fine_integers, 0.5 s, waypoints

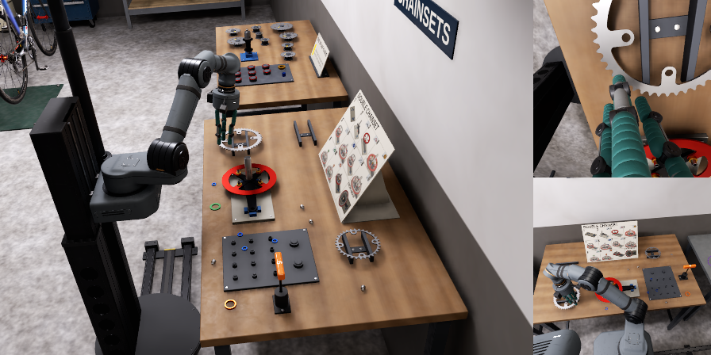R 377 336 69, -14 -10 -98, 80 57 -17, 32. Base. Camera 448 -1403 1070, 4 82 -57, 100 -8 -5
37700,33583,6876,-13941,-27181,2403,3165,0,0,0

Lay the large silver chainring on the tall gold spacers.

35507,43315,6263,-14396,-27820,-34,3165,4,19,0
